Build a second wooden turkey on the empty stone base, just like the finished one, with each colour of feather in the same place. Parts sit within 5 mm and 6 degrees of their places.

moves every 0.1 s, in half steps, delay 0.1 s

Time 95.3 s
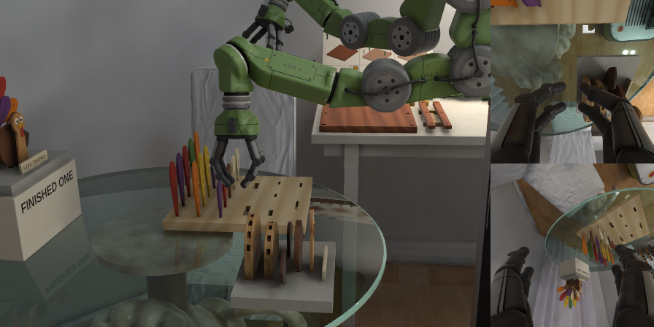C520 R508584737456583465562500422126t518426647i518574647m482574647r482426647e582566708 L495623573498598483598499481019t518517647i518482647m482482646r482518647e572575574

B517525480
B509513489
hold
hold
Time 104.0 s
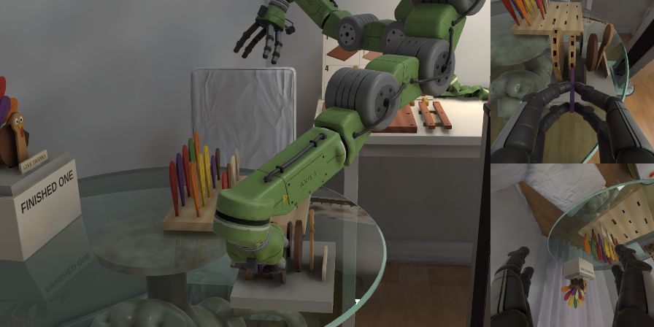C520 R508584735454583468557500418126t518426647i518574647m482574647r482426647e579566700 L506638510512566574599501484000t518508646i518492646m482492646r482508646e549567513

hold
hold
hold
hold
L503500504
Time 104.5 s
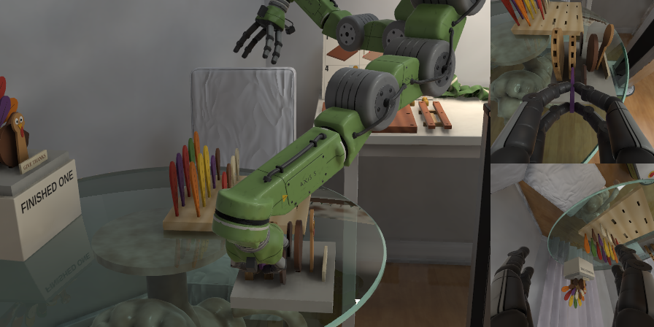C520 R508584735454583468557500418126t518426647i518574647m482574647r482426647e579566700 L506638510512566574599501484000t518508646i518492646m482492646r482508646e550567513

hold
L502498502
hold
hold
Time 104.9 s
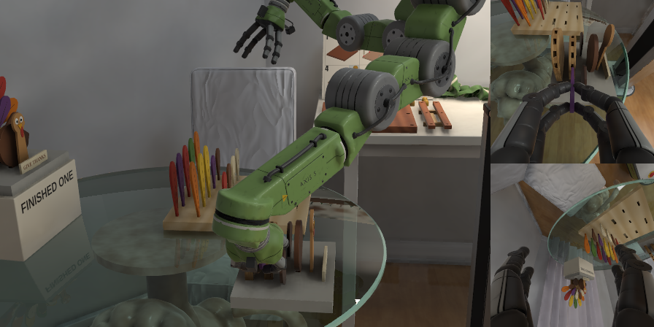C520 R508584735454583468557500418126t518426647i518574647m482574647r482426647e579566700 L506638510512566574599501484000t518508646i518492646m482492646r482508646e550568513

hold
L503500506502500498500
L503502510502498498500
L504502512e503512508
L506502511e506516511
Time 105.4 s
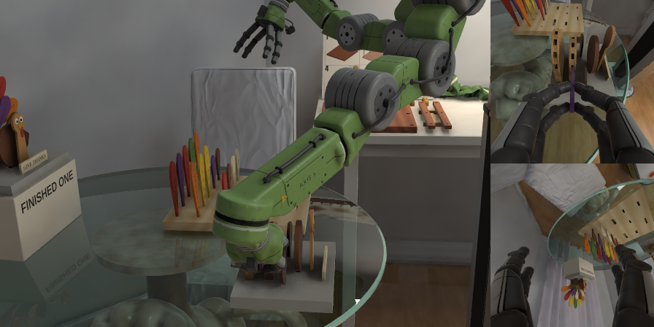C520 R508584735454583468557500418126t518426647i518574647m482574647r482426647e579566700 L506638511512565575599500485000t518508646i518492646m482492646r482508646e550568514

L506502511500500500500e503512510
L504502512e501508508
L503502510
L503502510
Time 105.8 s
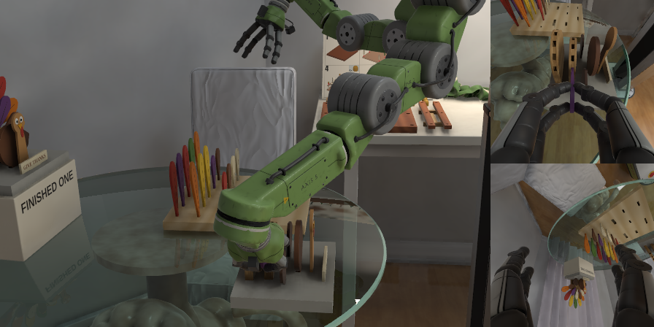C520 R508584735454583468557500418126t518426647i518574647m482574647r482426647e579566700 L506639514512565575599499485000t518508646i518492646m482492646r482508646e551570516

L504502512
L504502512
L504502512
L504502512
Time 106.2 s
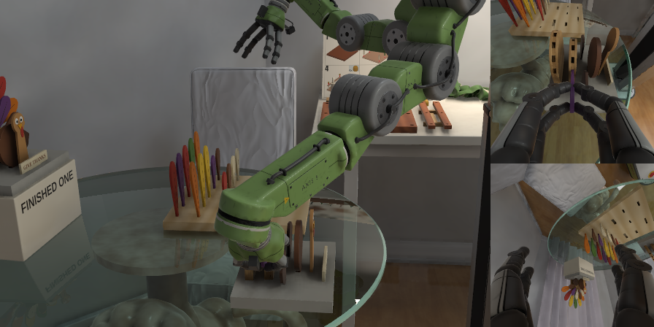C520 R508584735454583468557500418126t518426647i518574647m482574647r482426647e579566700 L506640516512565575599499485000t518508646i518492646m482492646r482508646e552571518

L504502512
L505502509
L505502509
L503502510
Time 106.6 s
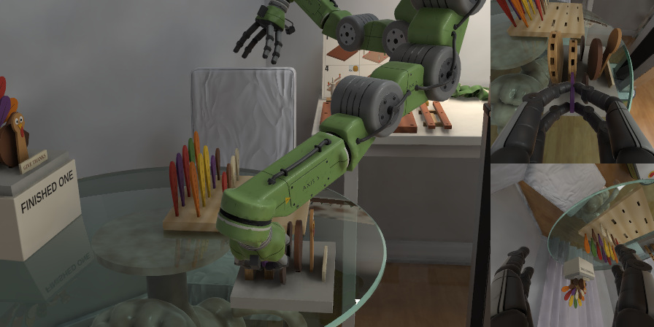C520 R508584735454583468557500418126t518426647i518574647m482574647r482426647e579566700 L507641518512565575599499485000t518508646i518492646m482492646r482508646e553572519

L503502508i501520490m501518492r501482491
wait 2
Lt500493497i500511495m500509496r500491496
L502498502t501500500i500501500m500501500r500499500
Lt500501500i500499500m500499500r500501500
Lt500501500i500499500m500499500r500501500
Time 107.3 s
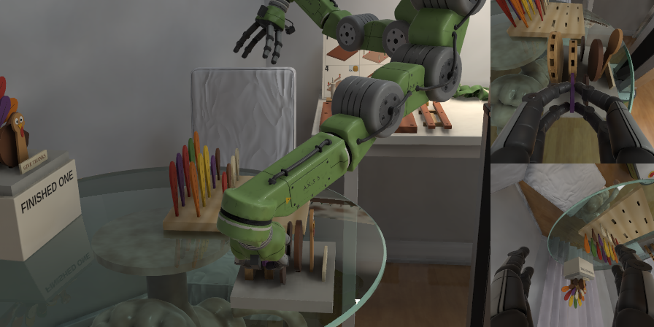C520 R508584735454583468557500418126t518426647i518574647m482574647r482426647e579566700 L507641519512565575599499485002t519509646i518491647m482491646r482509646e553573520

L502500502t500502499i500498499m500498499r500502499
Lt500503500i500498500m500498500r500502500
Lt500507500i500493500m500493500r500507500
L501496496i500494500m500494500
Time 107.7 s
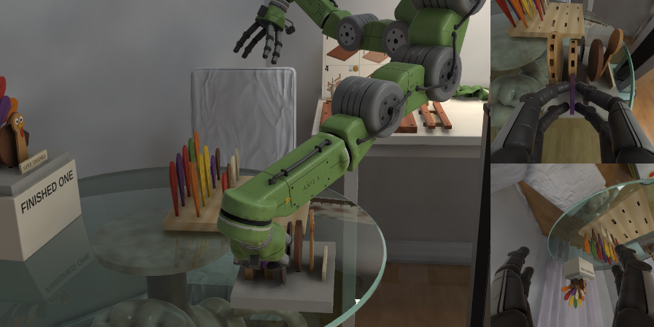C520 R508584735454583468557500418126t518426647i518574647m482574647r482426647e579566700 L507641519512565575599499485007t519512646i518489646m482489646r482511646e553573520

L500492484m500496500
L498488470t500501500
L496484458
L494480456
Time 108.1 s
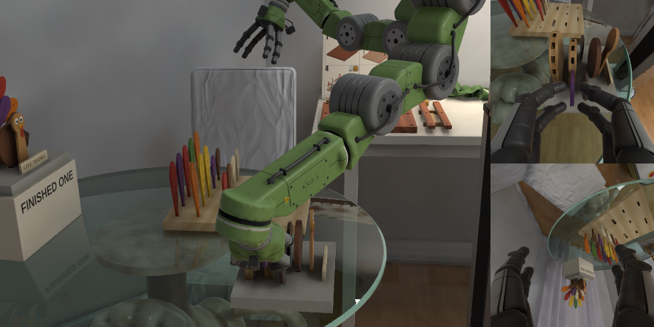C520 R508584735454583468557500418126t518426647i518574647m482574647r482426647e579566700 L507640516512565575599499485018t519517646i518483646m482483646r482517646e552571518

L492472471e487482481
L493466493496500501500e496492503
L490456519490500499500
L487448542484498500500
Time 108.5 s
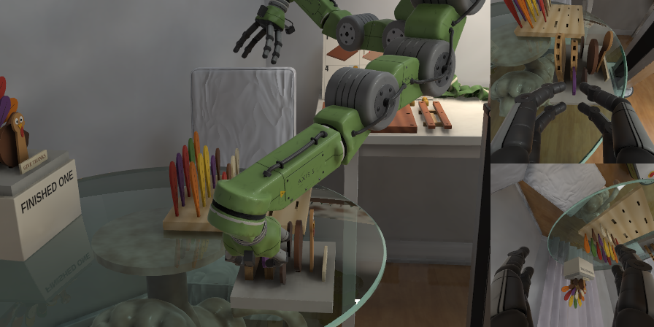C520 R507584734454583468557500418126t518426647i518574647m482574647r482426647e579566700 L504633510512566574599499485018t519517646i518483646m482483646r482517646e550567514

L484444561476496501500
Re498502500 L481444573470496502500e535502584
L478448582468496502500
L477456586466494502500
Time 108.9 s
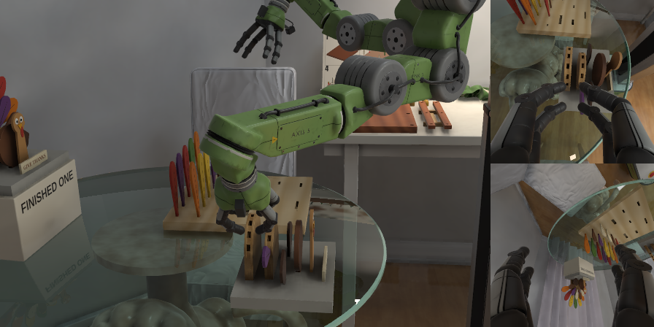C520 R508584735454583468557500418126t518426647i518574647m482574647r482426647e579566700 L501624521510578562599498488018t519517646i518483646m482483646r482517646e556565528

L476466590466494502500
L474476592466494502500
L474486594466494500500
L476494594466496500500
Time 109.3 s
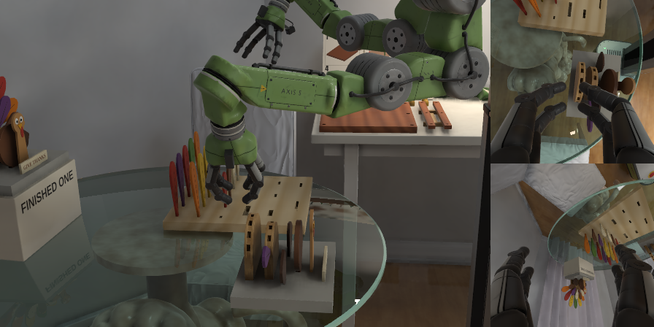C520 R508584735454583468557500418126t518426647i518574647m482574647r482426647e579566700 L494616541506593537600496494018t519517646i518483646m482483646r482517646e562567545

L476502594466496502500
L476510590466494502500e493520551
Re498500502 L475522588466494502500e484524550
L477530584468496502500
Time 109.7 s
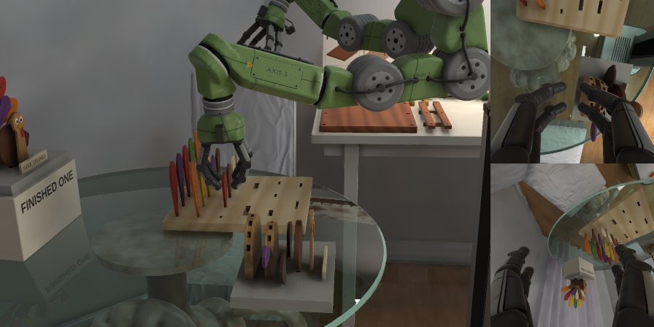C520 R508584735454583468557500418126t518426647i518574647m482574647r482426647e579566700 L488618561504599511600496499018t519517646i518483646m482483646r482517646e562570556

L481532571476496503500
L485534556484498502500
L491530538492498501500
L495524523
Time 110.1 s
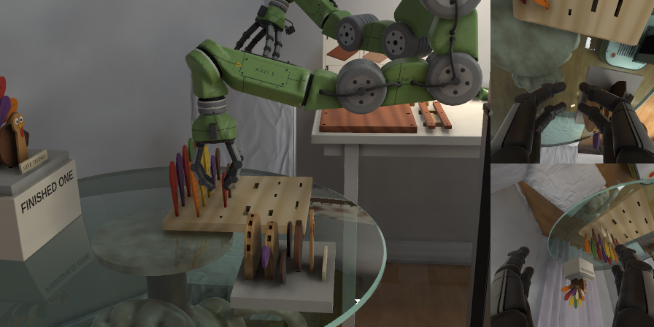C520 R508584735454583468557500418126t518426647i518574647m482574647r482426647e579566700 L484625575504600494600497501018t519517646i518483646m482483646r482517646e558574565

L499512508500500502500
L502504500
hold
hold
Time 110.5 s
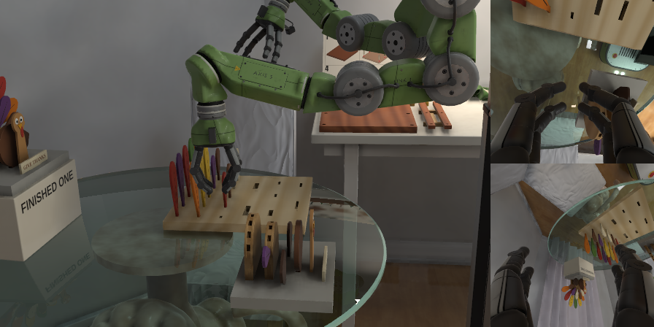C520 R508584735454583468557500418126t518426647i518574647m482574647r482426647e579566700 L483628577503600494600497502018t519517646i518483646m482483646r482517646e557575567

hold
hold
hold
L501500496
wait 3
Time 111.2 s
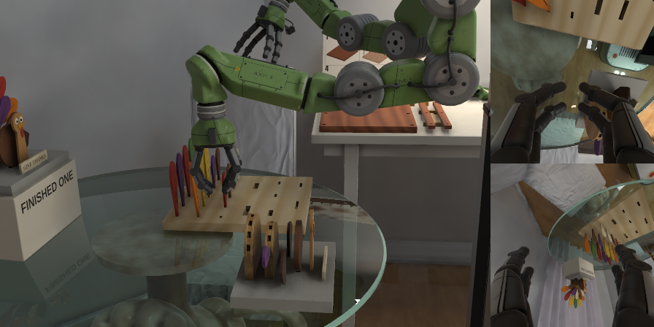C520 R508584735454583468557500418126t518426647i518574647m482574647r482426647e579566700 L483628577503600494600497502018t519517646i518483646m482483646r482517646e557575567

B500497497
B498487488
B496473476
B494461465
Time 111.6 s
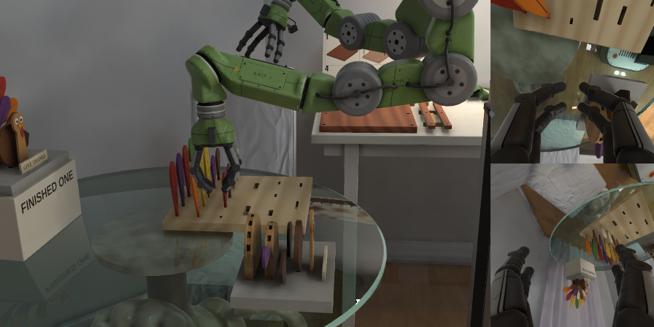C520 R511584739453583469555500417126t518426647i518574647m482574647r482426647e581566703 L483629582503600495600497499018t519517646i518483646m482483646r482517646e557575570

B493453458
B492451456
B493454459
B494464467
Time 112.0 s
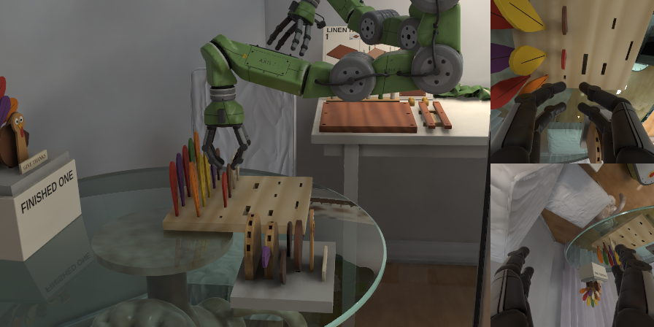C520 R536585774450583474545499411126t518426647i518574647m482574647r482426647e599566725 L489628620502600493599497487018t519517646i518483646m482483646r482517646e560575595

B496477478
B498491491
hold
hold
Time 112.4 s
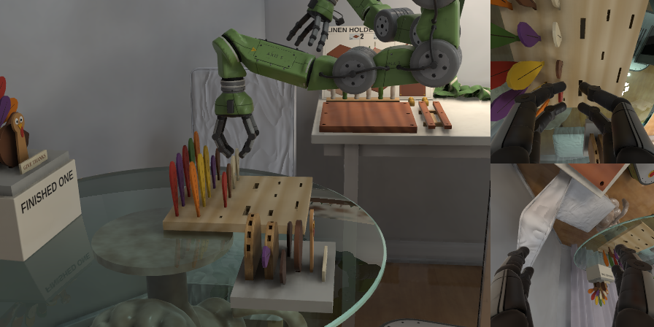C520 R548584786448582477540500408126t518426647i518574647m482574647r482426647e611566736 L493628635501600493598497482018t519517646i518483646m482483646r482517646e563575610

hold
hold
hold
hold
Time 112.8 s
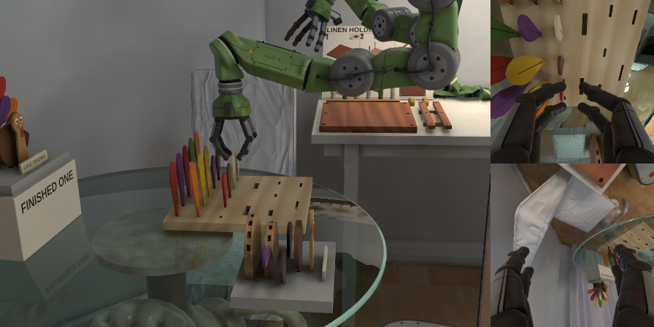C520 R547584784449583477540500408126t518426647i518574647m482574647r482426647e610566736 L492628634502600494598497482018t519517646i518483646m482483646r482517646e563575610

hold
hold
hold
L500498516496500501500
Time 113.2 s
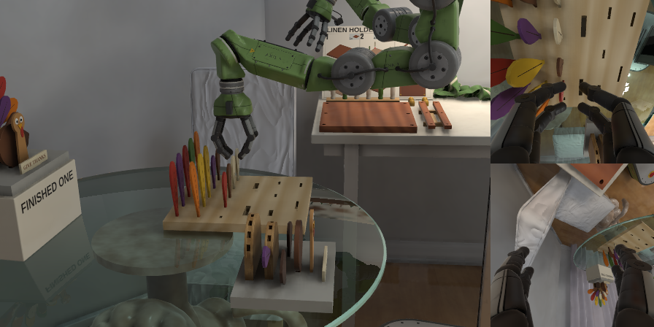C520 R547584785448583477540500408126t518426647i518574647m482574647r482426647e610566736 L492628635501600493598497482018t519517646i518483646m482483646r482517646e563575610

L499496538492498503500
L497494557484498504500
L497494569476498505500
L496496577473496508500
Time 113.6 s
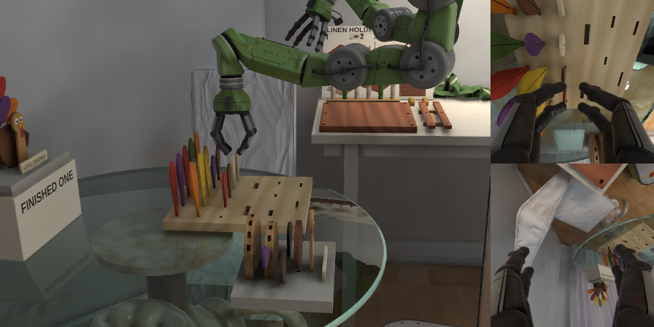C520 R547584785448583477540500408126t518426647i518574647m482574647r482426647e610566736 L492628641500599487599497483018t519517646i518483646m482483646r482517646e560573615

L496502575473496510500
L496508561479498507500
L500514544485498506500
L501524524492498503500
